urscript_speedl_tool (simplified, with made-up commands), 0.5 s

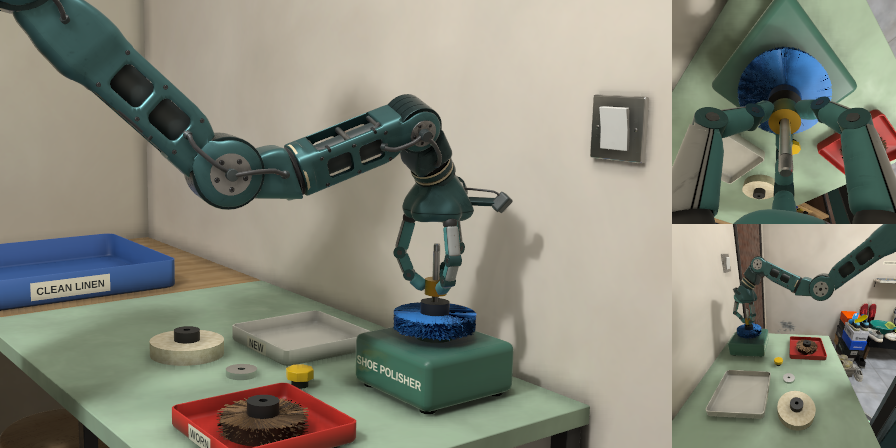R 148 316 1341, 0 100 0, -64 0 -77, 24, tips 0 -20 151, 18 11 151, -17 10 151. Base. Camera 479, 0 17 99, 100 -1 0

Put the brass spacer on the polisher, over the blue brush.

speedl(in_tool([0.000, 0.000, 0.020, 0.00, 0.00, -0.02]), a=5)
rq_move(209)
set_thumb([0.000, -0.050, 0.027])
set_index([0.062, 0.036, 0.042])
set_middle([-0.061, 0.034, 0.042])
set_base([0.000, 0.000, 0.000])
